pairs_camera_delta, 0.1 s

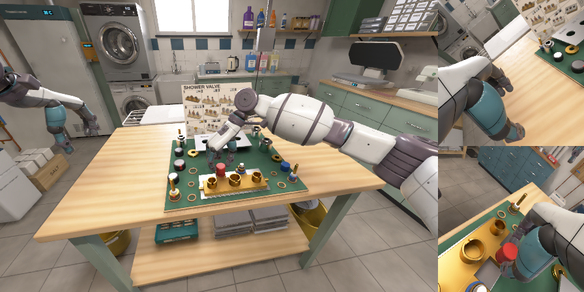R 7 73 628, 0 84 55, -90 24 -37, 23, tips 22 28 153, 22 88 154, 9 55 92. L -411 -23 485, 0 83 55, 0 55 -83, 75, tips 21 -11 154, 30 -105 155, 6 -106 154. Base. Head -10 33. Camera 481, 0 -84 -55

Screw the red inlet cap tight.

R: position x=-1 y=+1 z=-1 rotation rx=-0.5 ry=-6.8 rz=-5.0 grip=-11 thumb thumb_x=+0 thumb_y=+6 thumb_z=+0 index index_x=+0 index_y=-6 index_z=+0 middle middle_x=+0 middle_y=+0 middle_z=+0 | L: position x=+0 y=+0 z=-1 rotation rx=+0.0 ry=+0.0 rz=-0.1 grip=+1 thumb thumb_x=+0 thumb_y=+0 thumb_z=+0 index index_x=+0 index_y=+0 index_z=+0 middle middle_x=+0 middle_y=+0 middle_z=+0 | base forward=+0 left=+0 turn_left=+0.0 | head pan=+0.0 tilt=+0.1
